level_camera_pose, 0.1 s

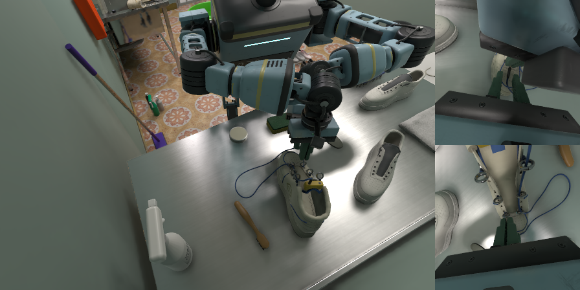R 208 539 349, 0 99 -15, -100 0 1, 2. L 212 545 388, -16 72 -67, -98 -20 2, 22. Base. Camera 1560, -7 80 60, 100 8 0
R552635337500599485400500501002 L553636347484572433402480502022 B500500500

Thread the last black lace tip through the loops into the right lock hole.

R552635337500599485400500501000
